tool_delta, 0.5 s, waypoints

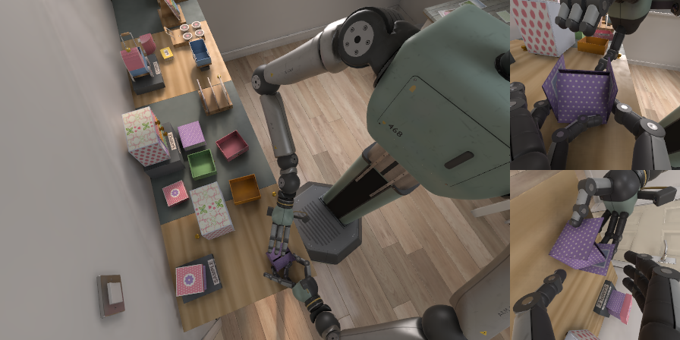R 76 915 93, -16 55 -82, -11 -83 -54, 88, tips 0 -54 145, 23 51 147, 0 51 147, -23 51 147. L 121 966 30, -44 34 83, 88 -1 48, 74, tips 0 29 144, 23 -99 132, 0 -63 146, -23 5 135. Base. Camera 1003, -1 92 39, 100 1 0

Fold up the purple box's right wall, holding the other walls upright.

R458568423500485532518t500491500i500509500m500509500r500510500 L500500500500500500485t500482494i500501500m500526502r500498501 B500500500
